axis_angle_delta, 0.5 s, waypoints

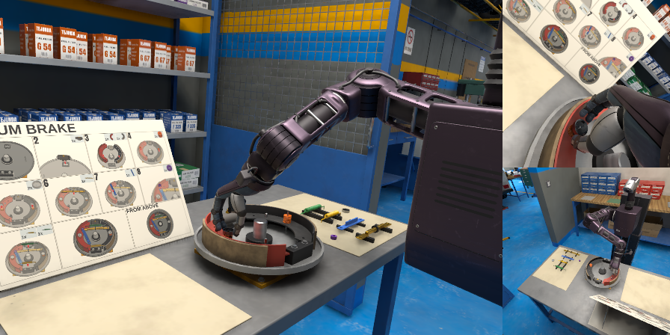R 460 113 88, -1 1 -100, 99 16 -1, 29, tips 13 19 104, 20 60 106, 5 60 106, -8 34 53, -18 33 48. Base. Camera -137 550 378, 76 -61 -22, -61 -79 8

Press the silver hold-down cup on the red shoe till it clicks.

position: -0.2 -0.1 0.9; rotation: -0.76 -0.64 0.02 0.9; gripper: 1.1; thumb: 0.0 1.0 0.0; index: 0.0 -0.8 0.0; middle: 0.0 -0.7 0.0; ring: 0.0 -0.1 0.3; little: 0.1 -0.1 0.2
base: 0.0 0.0 0.0
